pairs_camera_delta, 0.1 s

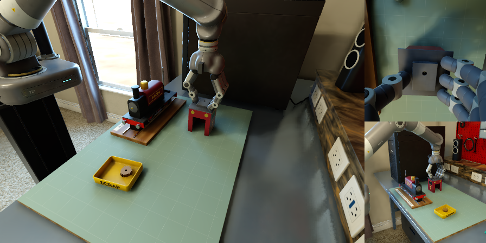R 81 -82 695, 1 80 59, 91 23 -34, 46, tips 0 -36 176, 30 33 178, 0 33 178, -30 32 178. Base. Camera 456, 2 -83 -55

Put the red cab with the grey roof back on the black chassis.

position x=+0 y=+2 z=+1 rotation rx=-0.1 ry=+0.0 rz=+0.0 grip=-8 thumb thumb_x=+0 thumb_y=+5 thumb_z=+0 index index_x=+0 index_y=-5 index_z=+0 middle middle_x=+0 middle_y=-5 middle_z=+0 ring ring_x=+0 ring_y=-5 ring_z=+0 | base forward=+0 left=+0 turn_left=+0.0
